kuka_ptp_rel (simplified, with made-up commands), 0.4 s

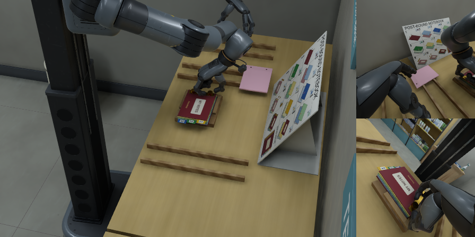R joints 67 7 -95 68 105 -83 -124, 381 53 45, 1 -1 -100, -97 -24 -1, 16, tips 17 24 107, 26 68 109, 6 44 75, -13 40 66. L joints -16 67 -8 118 85 -43 6, 435 298 158, -17 -45 -88, -96 27 5, 96, tips 17 12 122, 29 -105 124, 6 -107 125, -18 -107 121. Torso joints 851. Base. Camera 552 -1443 1288, -14 73 -67, 98 17 -2

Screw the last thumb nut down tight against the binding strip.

R: GRIP(9.1)
R: SET_thumb({thumb_x 0.5, thumb_y 6.5, thumb_z 0.0})
R: SET_index({index_x 0.0, index_y -5.1, index_z -0.7})
L: PTP_REL {A1 -0.01, A2 -0.01, A3 0.02, A4 -0.03, A5 0.05, A6 0.00, A7 -0.05}
